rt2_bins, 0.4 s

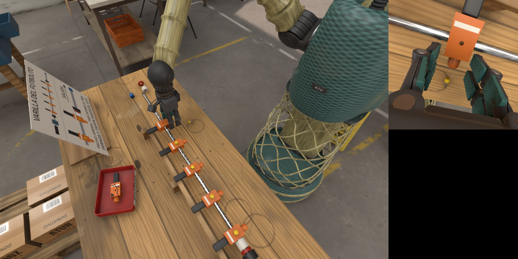R 713 -338 90, -2 0 -100, -18 -98 0, 50. Base. Camera 983 157 734, -38 -48 -79, -75 66 -4

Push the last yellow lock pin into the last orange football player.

0 127 128 137 128 128 128 142 128 128 128
